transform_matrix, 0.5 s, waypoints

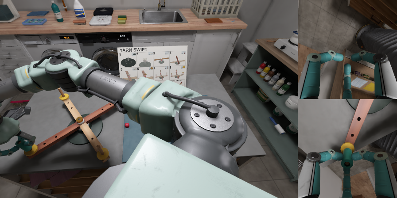R 600 -44 115, 0 0 -100, -88 47 0, 22, tips 0 -20 132, 17 9 131, -16 8 131. L 382 320 295, 0 0 -100, 3 -100 0, 22, tips 0 19 133, 17 -10 133, -16 -9 133. Base. Head -61 47. Camera 66 -67 635, 33 -60 -73, -87 -49 0
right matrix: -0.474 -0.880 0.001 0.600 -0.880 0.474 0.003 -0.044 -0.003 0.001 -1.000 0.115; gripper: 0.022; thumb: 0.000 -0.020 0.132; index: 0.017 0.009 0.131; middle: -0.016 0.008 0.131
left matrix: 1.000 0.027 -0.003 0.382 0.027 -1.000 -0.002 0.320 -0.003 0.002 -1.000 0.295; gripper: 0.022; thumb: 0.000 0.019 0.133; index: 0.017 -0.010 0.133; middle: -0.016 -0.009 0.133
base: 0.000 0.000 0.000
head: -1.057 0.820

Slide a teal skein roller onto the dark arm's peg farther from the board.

right matrix: -0.474 -0.881 0.003 0.600 -0.881 0.474 0.004 -0.043 -0.005 -0.001 -1.000 0.101; gripper: 0.007; thumb: 0.000 -0.017 0.131; index: 0.013 0.006 0.130; middle: -0.012 0.006 0.129
left matrix: 1.000 0.027 -0.002 0.381 0.027 -1.000 -0.001 0.320 -0.002 0.000 -1.000 0.295; index: 0.017 -0.009 0.133; middle: -0.016 -0.010 0.133
